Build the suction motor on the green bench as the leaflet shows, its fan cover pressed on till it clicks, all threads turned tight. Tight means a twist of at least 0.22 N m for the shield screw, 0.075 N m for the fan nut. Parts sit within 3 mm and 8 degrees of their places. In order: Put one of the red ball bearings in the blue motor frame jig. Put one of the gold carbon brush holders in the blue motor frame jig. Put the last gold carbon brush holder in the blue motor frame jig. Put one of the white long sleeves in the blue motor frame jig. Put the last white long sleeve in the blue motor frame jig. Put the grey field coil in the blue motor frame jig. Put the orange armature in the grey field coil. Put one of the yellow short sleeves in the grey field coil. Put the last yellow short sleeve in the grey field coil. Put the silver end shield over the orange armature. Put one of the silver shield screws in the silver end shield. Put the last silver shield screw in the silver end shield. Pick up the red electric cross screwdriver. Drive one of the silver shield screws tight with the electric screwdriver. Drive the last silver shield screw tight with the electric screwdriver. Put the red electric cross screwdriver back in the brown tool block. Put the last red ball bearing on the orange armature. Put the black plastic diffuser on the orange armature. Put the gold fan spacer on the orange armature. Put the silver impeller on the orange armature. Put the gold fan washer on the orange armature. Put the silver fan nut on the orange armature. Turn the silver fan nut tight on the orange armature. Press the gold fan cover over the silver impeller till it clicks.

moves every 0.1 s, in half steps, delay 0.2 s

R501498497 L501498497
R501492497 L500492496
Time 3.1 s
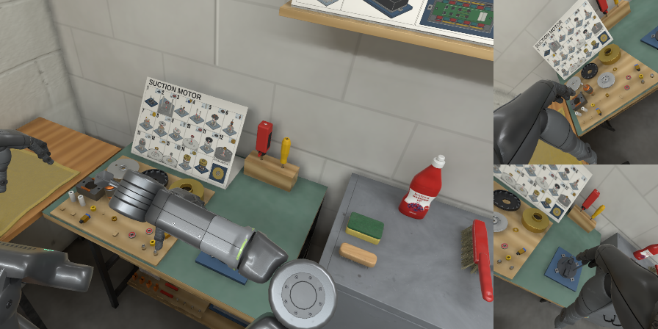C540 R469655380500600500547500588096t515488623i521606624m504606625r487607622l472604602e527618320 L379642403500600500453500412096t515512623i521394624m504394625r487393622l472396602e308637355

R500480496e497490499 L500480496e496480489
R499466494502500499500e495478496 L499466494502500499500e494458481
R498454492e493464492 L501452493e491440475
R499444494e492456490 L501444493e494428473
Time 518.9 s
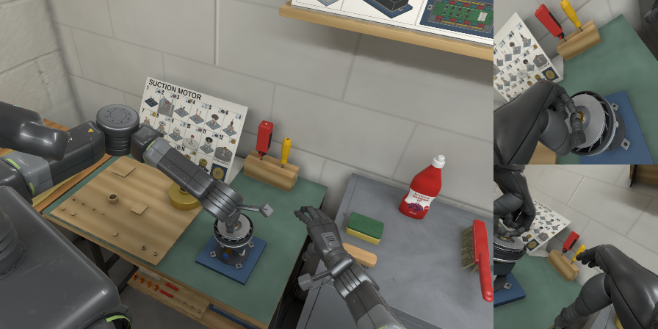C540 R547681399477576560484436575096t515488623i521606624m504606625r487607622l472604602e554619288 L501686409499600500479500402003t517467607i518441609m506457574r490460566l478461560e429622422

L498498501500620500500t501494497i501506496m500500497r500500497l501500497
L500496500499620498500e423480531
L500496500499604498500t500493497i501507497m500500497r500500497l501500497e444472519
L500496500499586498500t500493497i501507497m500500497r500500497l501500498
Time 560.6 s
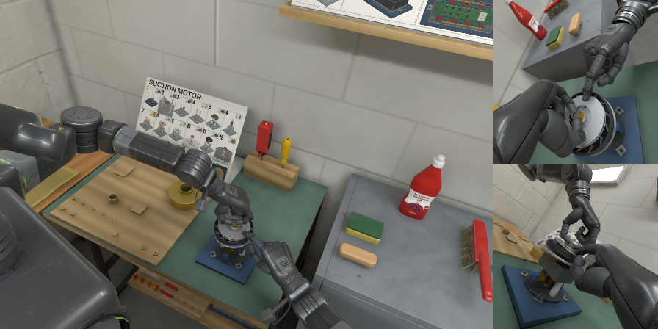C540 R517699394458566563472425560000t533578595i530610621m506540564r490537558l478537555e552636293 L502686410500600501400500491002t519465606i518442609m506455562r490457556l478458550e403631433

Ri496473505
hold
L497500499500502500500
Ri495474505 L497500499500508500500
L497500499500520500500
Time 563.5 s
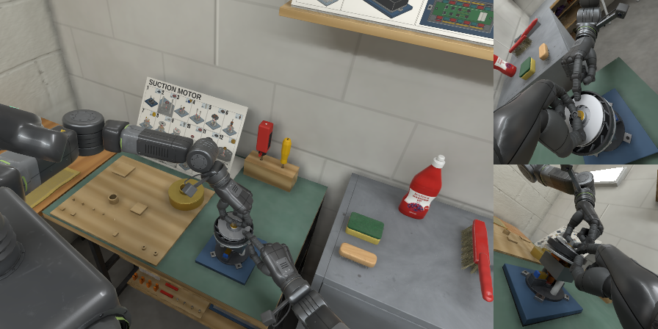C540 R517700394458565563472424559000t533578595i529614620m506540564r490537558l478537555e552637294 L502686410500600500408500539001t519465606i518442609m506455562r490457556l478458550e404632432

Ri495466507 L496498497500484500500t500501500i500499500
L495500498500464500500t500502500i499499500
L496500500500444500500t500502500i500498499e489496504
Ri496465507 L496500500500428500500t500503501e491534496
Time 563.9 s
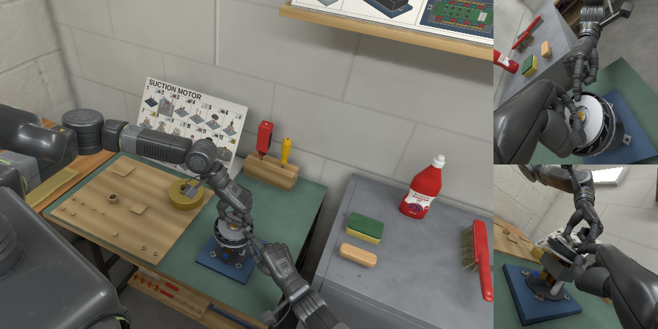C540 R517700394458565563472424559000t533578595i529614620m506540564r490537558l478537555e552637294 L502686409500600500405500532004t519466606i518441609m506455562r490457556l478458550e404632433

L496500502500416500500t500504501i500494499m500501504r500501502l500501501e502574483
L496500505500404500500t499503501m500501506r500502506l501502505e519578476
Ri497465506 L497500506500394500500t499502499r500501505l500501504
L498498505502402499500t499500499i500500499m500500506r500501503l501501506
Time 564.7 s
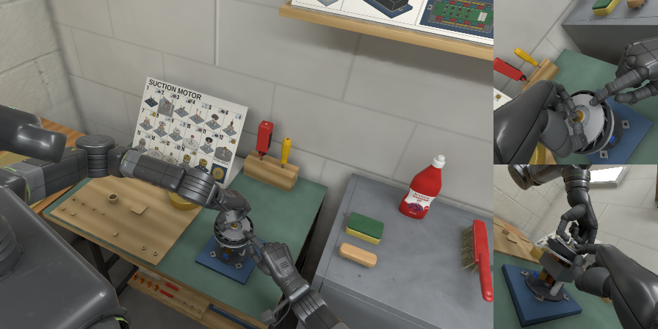C540 R517699394458565563472424559000t533578595i529613620m506540564r490537558l478537555e552637294 L501686409501600499429500429010t518471606i518435607m506456572r490459562l479461557e411646427

Lr500500502l500500501
L499498503500498500500r500500502
hold
Lr500501501
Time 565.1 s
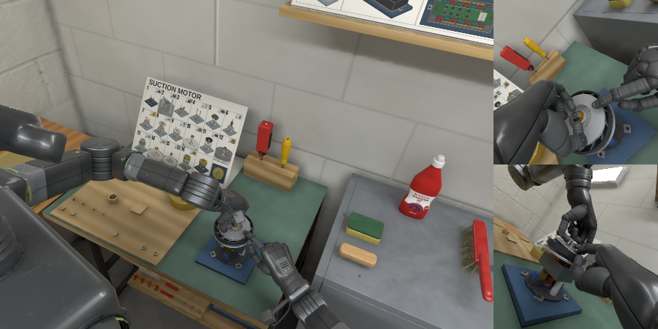C540 R517699394458565563472424559000t533578595i528612620m506540564r490537558l478537555e552637294 L501686409500600500437500423010t518470606i518435608m506457574r490459564l478461559e414647425

Lt500497501i500503500
L499500503500498500500t499495501i500505500
L500500504500494500500i500505500
Ri497465506 L500502504500492500500t500497500i501505500
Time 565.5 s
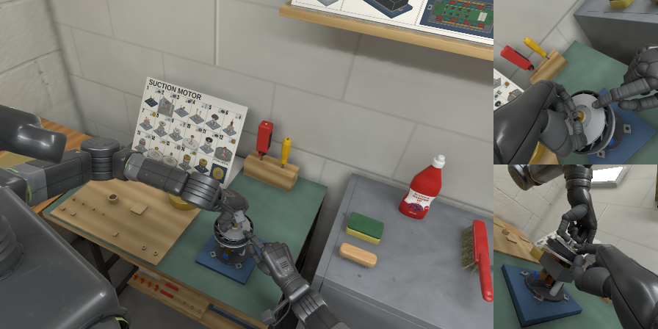C540 R517699394458565563472424559000t533578595i528612620m506540564r490537558l478537555e552637294 L501686409500600500437500422008t518469606i518436608m506457574r490460566l478461560e414647425

L501500502500492500500i501505500
L498500501500492500500t500503499i500501499
L498500501500494500500t501493495i501509494m500500499r500500499l501500499
Lt502484490i503516489m500500497r500500497l501500497
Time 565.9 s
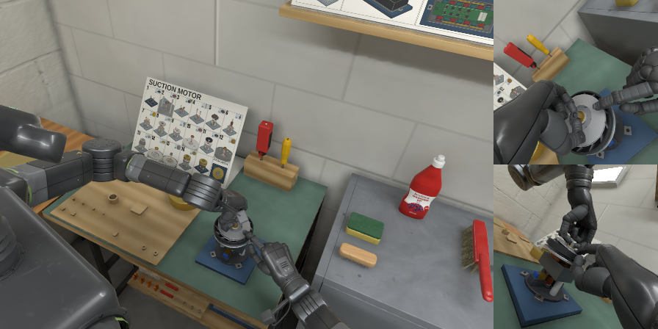C540 R517699394458565563472424559000t533578595i529612620m506540564r490537558l478537555e552637294 L501686409500600500441500419002t517466607i518441609m506457574r490460566l478461560e415647425

L499500503t503479487i505521485
Lm500500497r500500497
Lt503479487i505523485m500500497r500500497l501499498
Lm500500497l501499498
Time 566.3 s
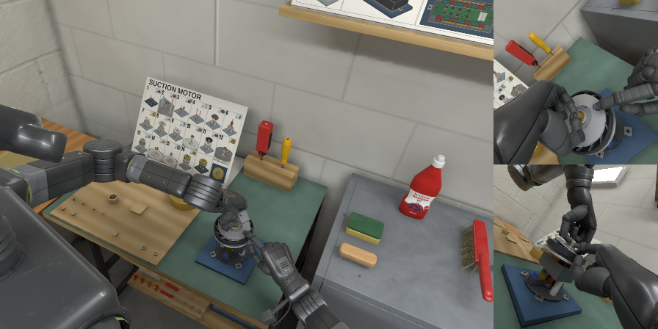C540 R517699394458565563472424559000t533578595i529612620m506540564r490537558l478537555e552637294 L501686409500600500443500418001t518465605i519441608m506457571r490460563l479461557e416647424

Li505523484m500500497r500500497l501499498
Lt503479486m500500497r500499497l500500498
L498502501498502501500
L498502501498508501500i505522483m500500497r500499497l500500498
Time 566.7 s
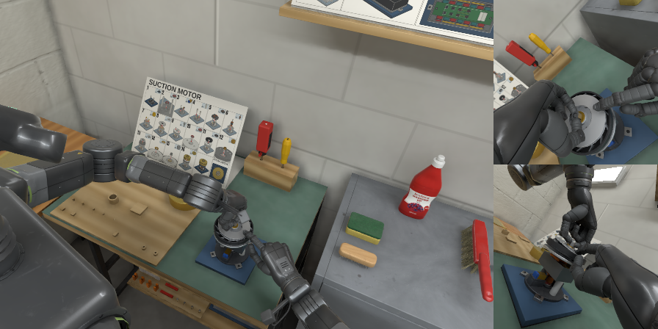C540 R517699394458565563472424559000t533578595i529612620m506540564r490537558l478537555e552637294 L501686409500600500443501418000t517465606i518442609m507457567r490460560l479460555e416647424

L501502502500520500500
L501502502500534500500e475488514
L501502502500544500500m500499499r500499499l500499499
L501502502498550501500
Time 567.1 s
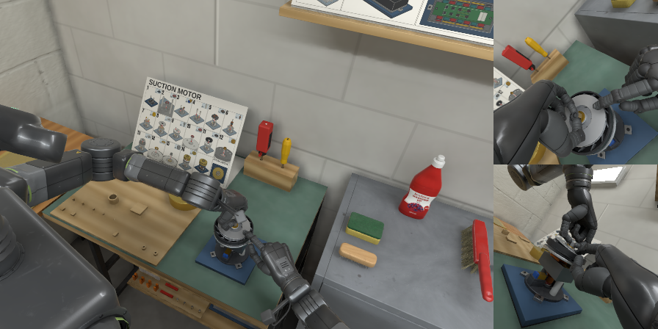C540 R517699394458565563472424559000t533578595i529612620m506540564r490537558l478537555e552637294 L501686409500600501436501423000t518465606i518442608m507457564r490459557l479460552e414647425

L500502500498546501500
L502502499497538499500m500499499r499498499l500499499
L501502497499524498500
L501502497500514500500
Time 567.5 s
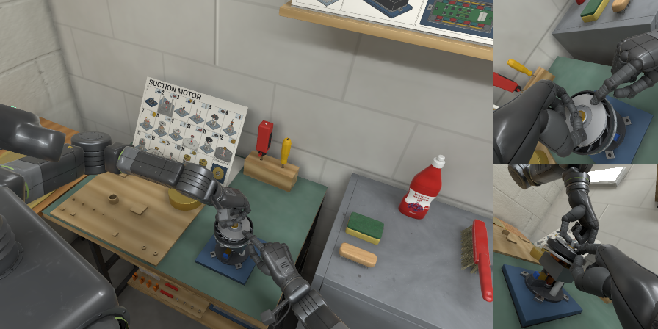C540 R517699394458565563472424559000t533578595i530612620m506540564r490537558l478537555e552637294 L501686410500600501416500446001t520465606i518441609m507456563r490458556l478459551e408645428

hold
hold
hold
hold
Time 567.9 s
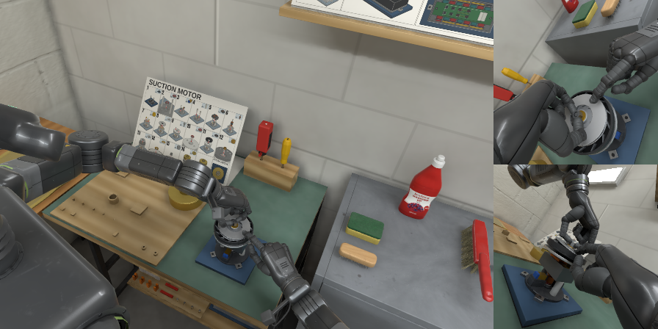C540 R517699394458565563472424559000t533578595i530612620m506540564r490537558l478537555e552637294 L501686410500600501412501453002t520465606i518442609m507455563r489457556l478458551e406644429

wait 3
Ri495466506 L500502496498498501500t499488493i503513492
L500502496498492501500t501500500i500501500
L500502496498482501500t500501500i500499500
L500502496498470501500t500502500i499498500
L502500499500456500500t500503501i500498500
L500500500500450500500t500503500i500498499e537506484
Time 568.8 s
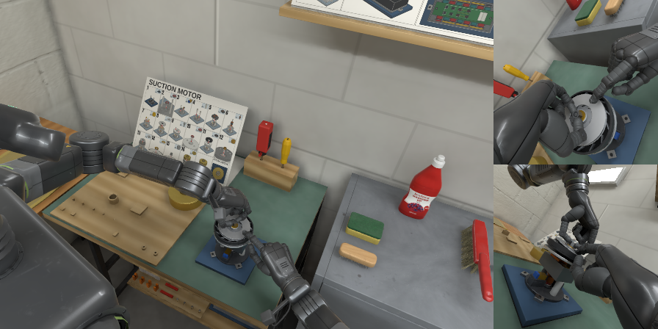C540 R517699394458565563472424559000t533578595i529612620m506540564r490537558l478537555e552637294 L501686410500600500415500448003t520466606i518441609m507455563r489457556l478458551e407645428

L498500501500460500500t499504500i499495499m500501504r500502504l501501503
L497500504500476500500t498504501i499496499m500501506r500501503l500501503
Lt498502500i500498500m500500507r500502507l501502506
Lm500500506r500500504l500501503
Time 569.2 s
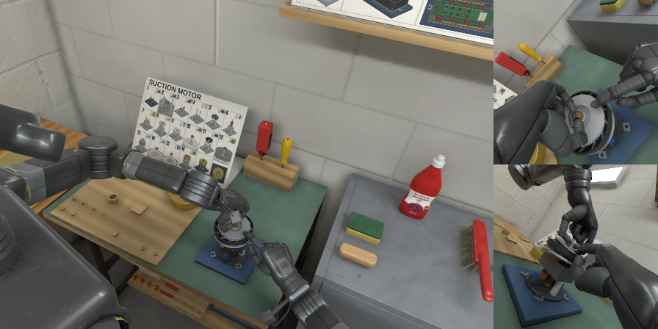C540 R517699394458565563472424559000t533578595i529612620m506540564r490537558l478537555e552637294 L501686409500600500433500426008t520469606i518437608m507455563r490457556l478458551e413646426

Lm500500505r500500504l500500503
Lm500501504r500500502l500500502
Lr500500502
Lr500500502
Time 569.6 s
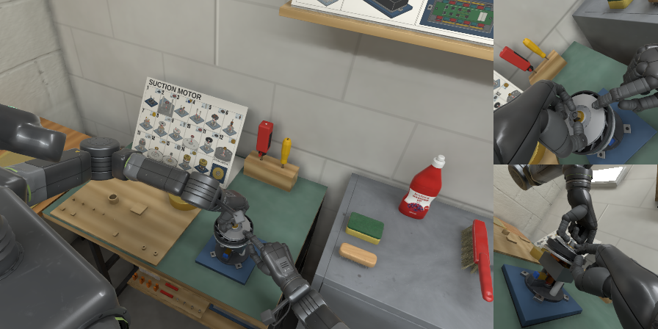C540 R517699394458565563472424559000t533578595i529612620m506540564r490537558l478537555e552637294 L501686409500600500436500423010t518471607i518435608m507456572r490458562l478460556e414647425

Ll501500501
Lr500501501
hold
Lr500501501l500501501
Lt500499500i500502500
L499500503500498500500t500495500i501505500
L499500503500496500500i501505500
L499500503500494500500i501506500
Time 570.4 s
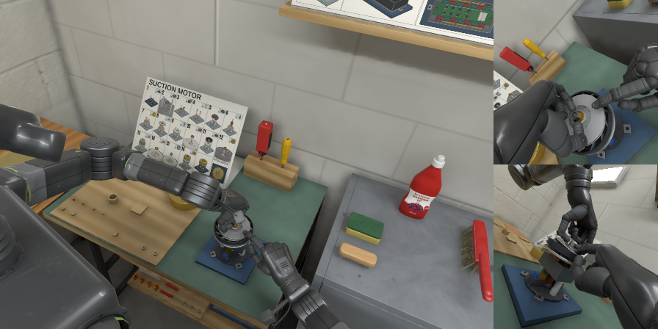C540 R517699394458565563472424559000t533578595i529612620m506540564r490537558l478537555e552637294 L501686409500600500436500423010t518471606i518435608m507457574r490460566l478461559e414647425

L499500503500494500500i500505500
L498500501500492500500i500500499
L498500501500492500500t500496497i501506496m500500499r500500499l501500499
Lt501487492i503514490m500500497r500500497l501500497
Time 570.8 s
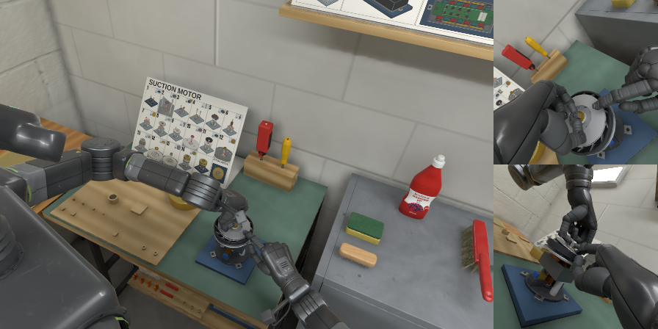C540 R517699394458565563472424559000t533578595i529612620m506540564r490537558l478537555e552637294 L501686409500600500439500421003t518467607i519441609m507457574r490460566l478461560e414647425

L499500503t503480487i505522485
Lm500500497r500500497
Lt503479487i505523485m500500497r500500497l501499497
Li505523484m500500497
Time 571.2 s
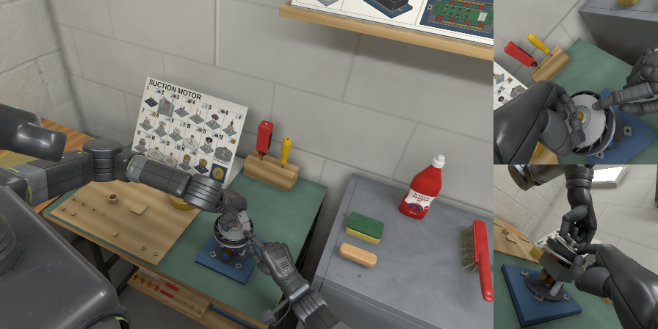C540 R517699394458565563472424559000t533578595i529612620m506540564r490537558l478537555e552637294 L501687409500600500442500419001t518465605i518442608m507457572r490460564l479461557e415647424

Ri497465506 Lt503478486m500500497r500500497
Lm500500497r500499497l500500498
L498500501498502501500
L498500501498508501500i505523483m500500497r500499497l500500498
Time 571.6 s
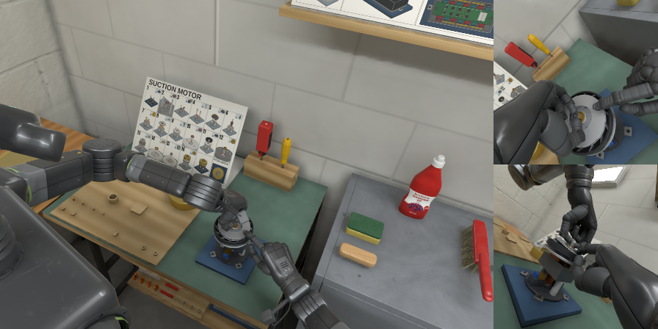C540 R517699394458565563472424559000t533578595i528612620m506540564r490537558l478537555e552637294 L501686409500600501442501419001t518465606i519442609m507457568r490460561l479460554e415647424

L499502503500518500500
Ri497465506 L499502503500534500500
L501502502500546500500m500499498r500499499l500499499
L501502502498554501500e463486520
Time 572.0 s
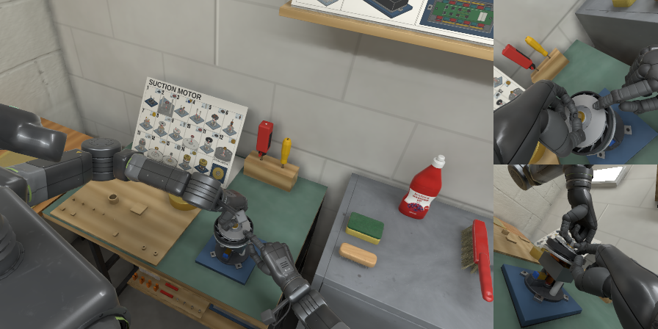C540 R517699394458565563472424559000t533578595i529612620m506540564r490537558l478537555e552637294 L501686409500600500437500422001t518465606i518442609m507457565r490459557l479460552e414647425

L500502500497556499500
L500502500499548498500m500499500r500499499l500499499
L502500499499534498500
L502500499500520500500
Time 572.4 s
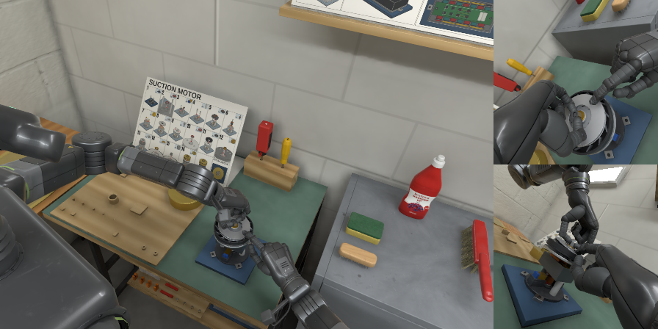C540 R517699394458565563472424559000t533578595i530612620m506540564r490537558l478537555e552637294 L501686410500600500415500447001t520465606i518442609m507456563r490458557l478459551e407644428

hold
hold
hold
Ri495466506 Lt498479486i505522482
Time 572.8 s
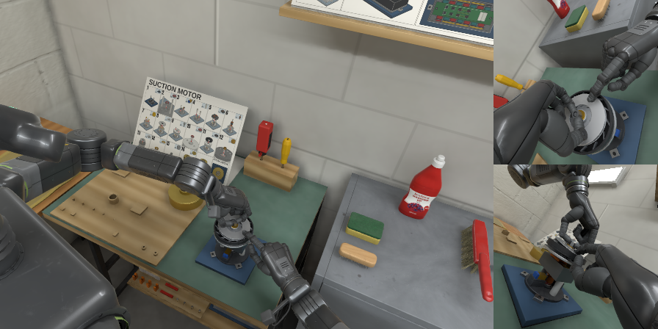C540 R517699394458565563472424559000t533578595i530612620m506540564r490537558l478537555e552637294 L501686410500600500408500462001t521465606i518443609m507455563r490457556l478458550e405644430

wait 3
Lt499488493i503514491
Lt500499499i500502499
Ri495466506 Lt500501500i500499500
L501500497t500502500i500499500
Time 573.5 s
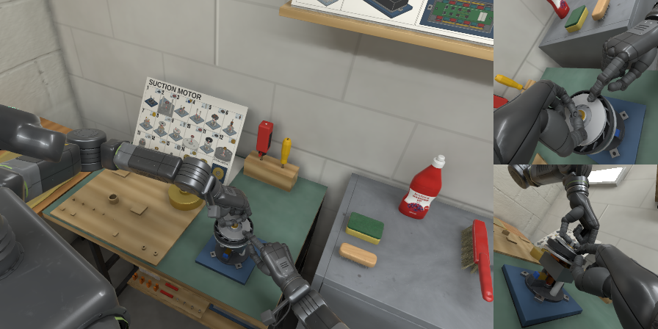C540 R517699394458565563472424559000t533578595i530612620m506540564r490537558l478537555e552637294 L501686410500600500408500462001t521465606i518442609m507455563r490457556l478458550e405644430

Lt500502500i500499499
Lt500503500i500499499
Lt498507501i499493499m500501504r500502502l500501501
Lt497506501i499493499m500502507r500502506l501502505
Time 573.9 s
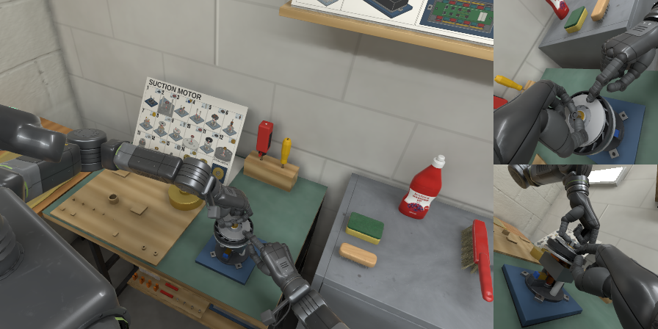C540 R517699394458565563472424559000t533578595i529612620m506540564r490537558l478537555e552637294 L501686409500600500408500462005t521467606i518439609m507455563r490457556l478458550e405644430

Lt497502500m500502508r500500505l500502504
Li500499500m500500506r500501504l501501506
Li500501500m500499504r500500502
Lt499499500i500502500r500500502l501500504
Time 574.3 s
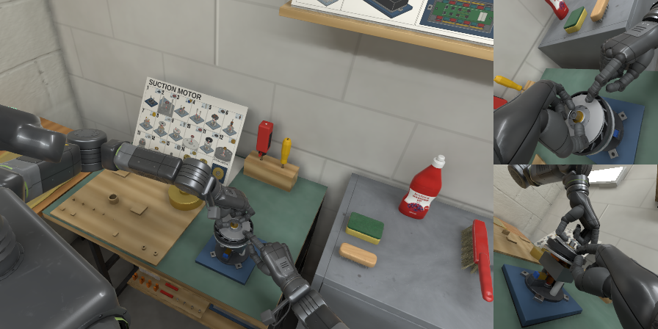C540 R517699394458565563472424559000t533578595i529612620m506540564r490537558l478537555e552637294 L501686409500600500407500462013t519473607i517432608m507457570r490459561l478460555e405644429

Lm499500502r500500502l500500502
Lr500500502
Lm500500501r500500502
Lr500500502l500500501
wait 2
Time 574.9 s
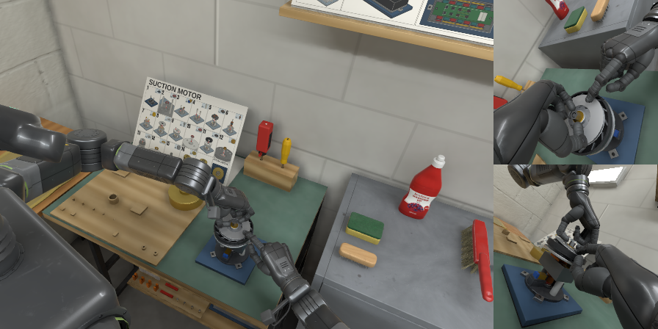C540 R517699394458565563472424559000t533578595i528612620m506540564r490537558l478537555e552637294 L501686409500600500408500462011t517471606i517434608m506456574r490459565l479461559e405644429

hold
L500500504
hold
hold
Ri497465506
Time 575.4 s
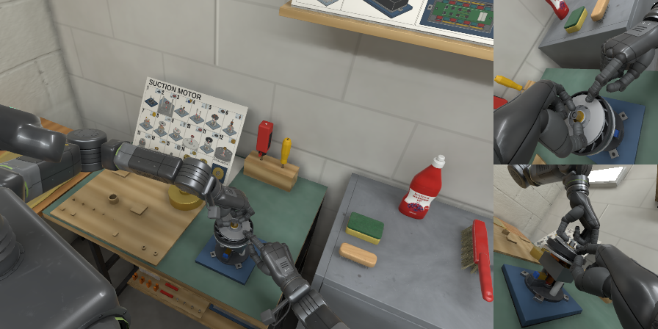C540 R517699394458565563472424559000t533578595i528612620m506540564r490537558l478537555e552637294 L501686410500600500408500462011t517471606i517434608m507456574r490459566l478461560e405644429

hold
R497526499 L498496501
R496524500 L498490501
R496520500 L499480503500498500500
R496516500 L499472503500494500500
R497516499 L499466503500488500500
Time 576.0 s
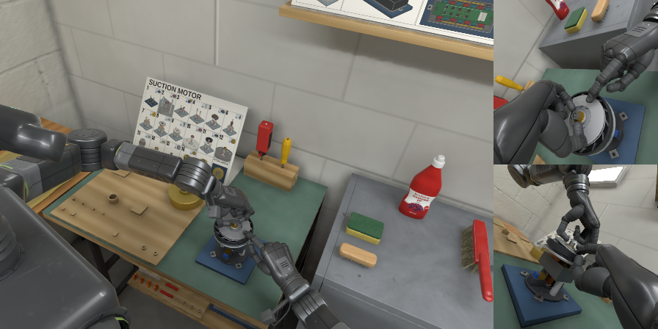C540 R517699394458565563472425559000t533578595i529612621m506540564r490537558l478537555e552637294 L501686409500600500408500462011t517471606i517434608m507456574r490459566l478461560e405643430

R496514497 L498464501500484500500
R496514497i497470504 L500462500500482500500
R496512497 L500462500500480500500e516478500
R497510499i498473503 L499464503500482500500e514476501
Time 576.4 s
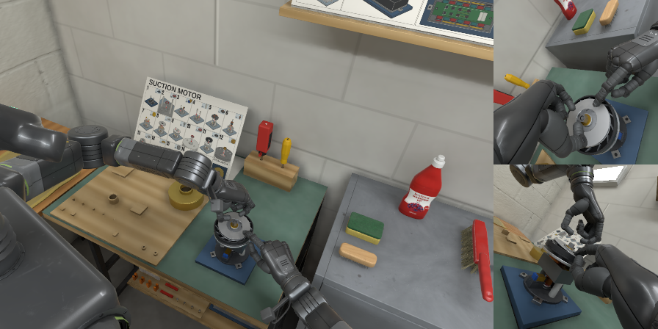C540 R517698395458566563472425560000t533578595i529607622m506540564r490537558l478537555e553636293 L501679410500600500410500455011t517471606i517434608m507456574r490459566l478461560e407641430

R499510498 L498470501500486500500
R498508496i497475503 L498480501500490500500
R498506496
R498506496i497478502
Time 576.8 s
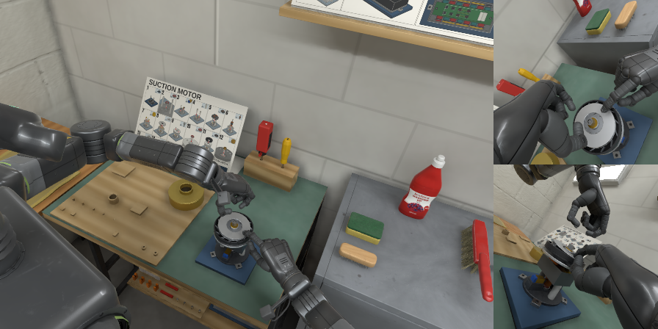C540 R517697395459567562471426561000t533578595i529603623m506540564r490537558l478537555e553635293 L501673410500600500416500445011t517471606i517434608m507456574r490459566l478461560e410637430

R500504496i497479502
R500500496i497481502
R500494496i498485502
R502486495i498488502
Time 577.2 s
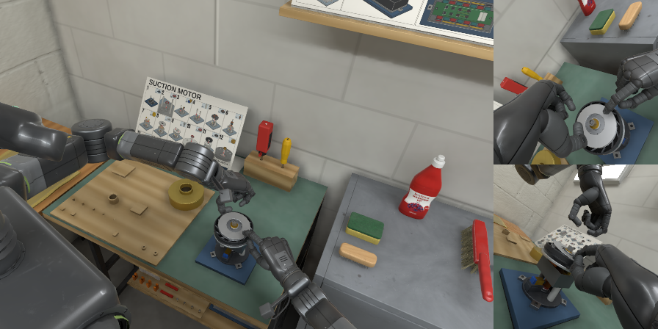C540 R516696395459568561471427562000t533578595i528599624m506540564r490537558l478537555e553634293 L501672410500600500418500443011t517471606i517434608m507456574r490459566l478461560e410636430

R505478493i499491501
R515472485i500498501
R526466477i501504500
R543468470i502515497
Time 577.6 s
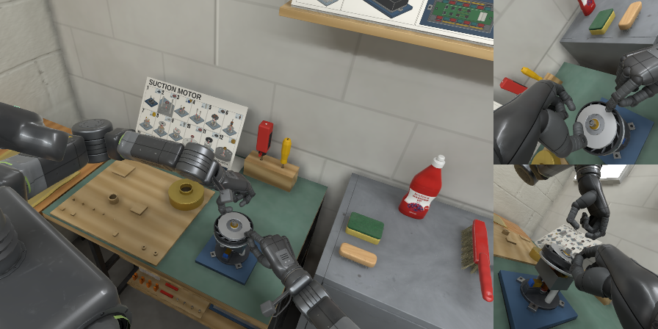C540 R517693394460569560470428563000t533578595i526589626m506540564r490537558l478537555e553631291 L502672410500600500418500443011t517471606i517434608m507456574r490459566l478461560e410636430

R558474468500502500500i502517496e503468476
R569478489495510498500i501514496
R572474519491520496500i501509497
R567472543489526497500
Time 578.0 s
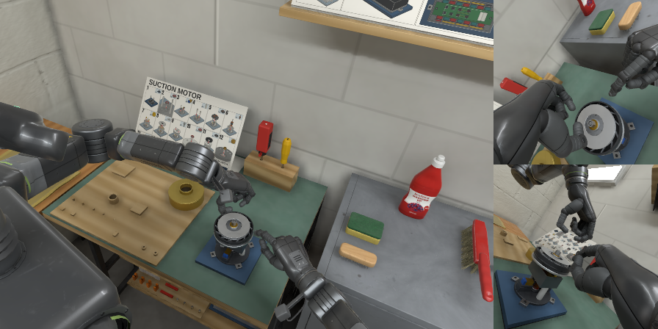C540 R525687389461569560470428563000t533578595i528601624m506540564r490537558l478537555e554626285 L502672410500600500418500443011t517471606i517434608m507456574r490459566l478461560e410636430

R566470550489526497500
R553476542491520496500i500501500
R536482528494514497500
R517490514497508499500
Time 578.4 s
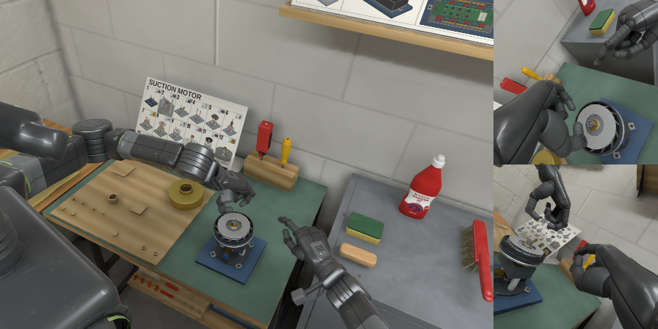C540 R540683395471574561479433572000t533578595i529609621m506540564r490537558l478537555e554621286 L502672410500600500418500443011t517471606i517434608m507456574r490459566l478461560e410636430

hold
hold
hold
R497498499
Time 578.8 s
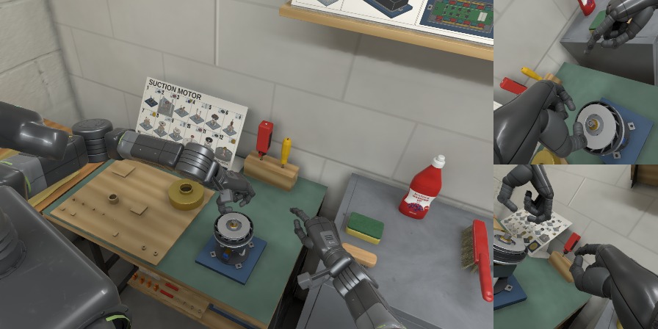C540 R546680399476576560484436575000t533578595i529610621m506540564r490537558l478537555e554619288 L502672410500600500418500443011t517471606i517434608m507456574r490459566l478461560e410636430

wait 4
L496498497
L495496496
hold
hold
hold
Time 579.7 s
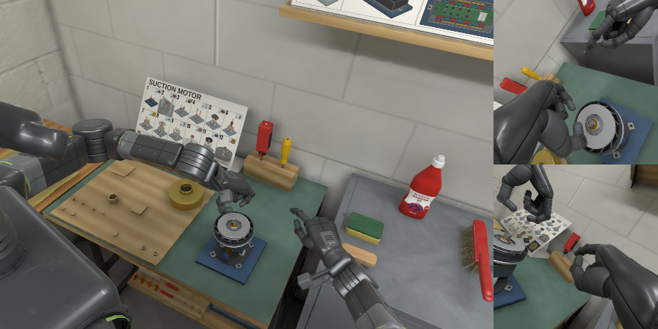C540 R546680399476576560484436575000t533578595i529610621m506540564r490537558l478537555e554620288 L502672410500600500418500443011t517471606i517434608m507456574r490459566l478461560e410636430

L490502510500502500500
L480506522500504500500
L462514544500506500500
L449520560499508498500
L435526577500510500500
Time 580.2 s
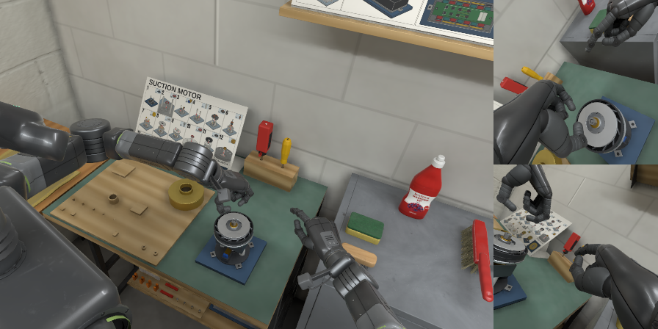C540 R546681399476576560484436575000t533578595i529610621m506540564r490537558l478537555e554620288 L500672411500600500417500444011t517471606i517434608m507456574r490459566l478461560e408637430

L428528585500512500500
L427528588500514500500e402500508
L427530588500512500500e406496504
L429530587500512500500
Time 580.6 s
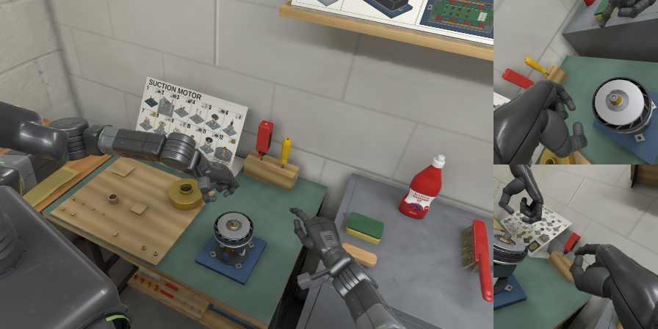C540 R546680399476576560484436575000t533578595i529610621m506540564r490537558l478537555e555620288 L489677426500600500413500450011t517471606i517434608m507456574r490459566l478461560e391639433

L429530587500512500500
L427530588499512498500
L427530588499512498500
L434528580500512500500
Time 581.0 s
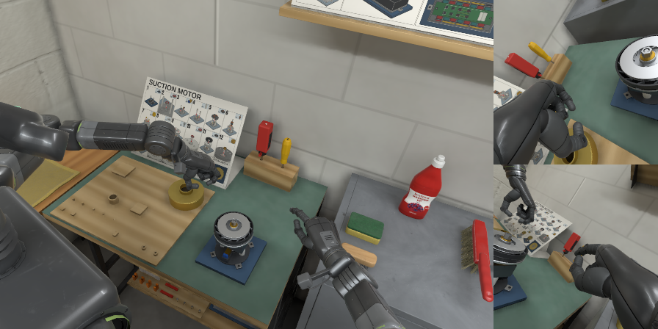C540 R546680399476576560484436575000t533578595i529610621m506540564r490537558l478537555e555620288 L475684443500600500409500458011t517471606i517434608m507456574r490459566l478461560e374638433

L445528569500510500500
L464528543500506500500
L485528518
L496518502
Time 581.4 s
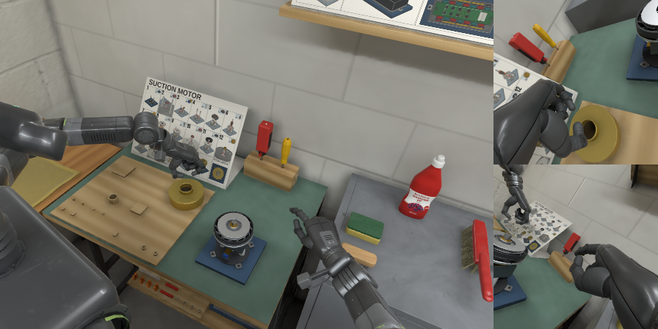C540 R546680399476576560483436575000t533578595i529610621m506540564r490537558l478537555e555620288 L462690459500600500406500465011t517471606i517434608m507456574r490459566l478461560e363638431

hold
R499498498
hold
hold
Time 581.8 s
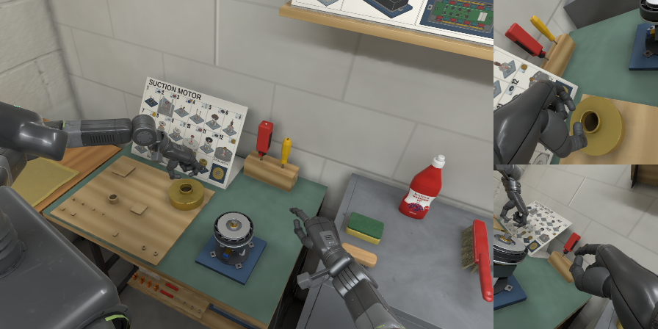C540 R546681399476576560484436575000t533578595i529610621m506540564r490537558l478537555e555620288 L460694462500600499406500466011t517471606i517434608m507456574r490459566l478461560e363640431

Lt500501501i500499502m500500501
Lt501507509i499491511m499499512
Lt501521517i501477517m498487534
Lt501530516i504466513m499457547
Lt499530508i504473505m501443537
Lt498520501i506487501m502453517
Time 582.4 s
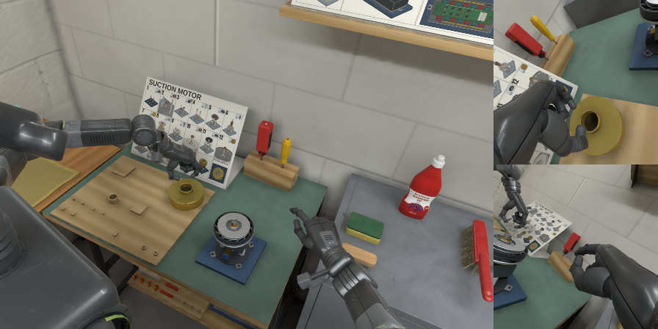C540 R546681399476576560484436575000t533578595i529610621m506540564r490537558l478537555e555620288 L460694462500600500406500466025t518479616i516423620m506455589r490459566l478461560e363640431

Lt497511498i504494499m501474502
hold
Lm500496499
L501502497t499492501i500506501m500505500
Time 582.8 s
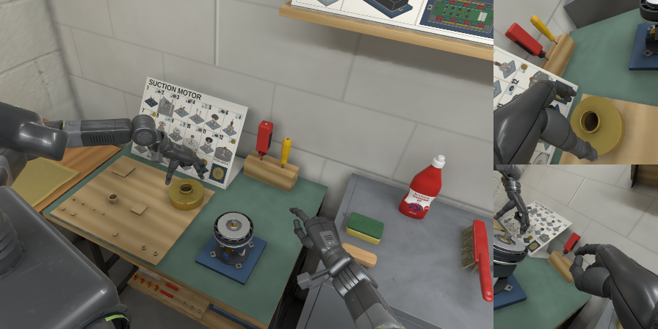C540 R546681399476576560484436575000t533578595i529610621m506540564r490537558l478537555e555620288 L460694462500600500406500466096t516510624i523396625m506398626r490459566l478461560e363640431

L502510495t500486501i500512501m500511500
L501524493t500484501i500512501m500512500e502504499
L501536493t500488500i500511500m500511500e506510499
L500538496t500494500i500511500m500512500e506512499
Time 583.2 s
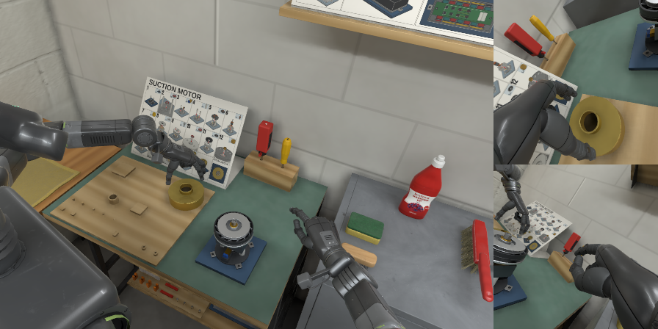C540 R546681399476576560484436575000t533578595i529610621m506540564r490537558l478537555e555620288 L460695462500600500406500466089t515504624i524401626m506400626r490459566l478461560e363640431

L501532497t500494500i500500499m500501500
L499522498t501480498i500506500m500507499r500500499l500500498
L499510498t500497500i500503500m500504500r499500500l501500500
Lt500488499i500510500m500510499r500500499l501500499
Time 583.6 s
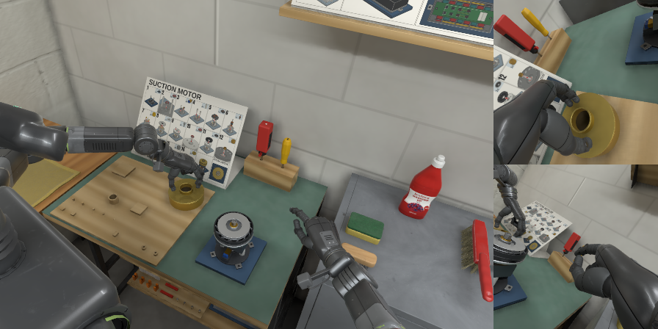C540 R546681399476576560484436575000t533578595i529610621m506540564r490537558l478537555e555620288 L460702461500600499406500466064t515492624i524414626m506413626r490459566l478461560e364642430

Lt499509501i500501500m500501500r500500501l500500501
hold
hold
Lt500503500
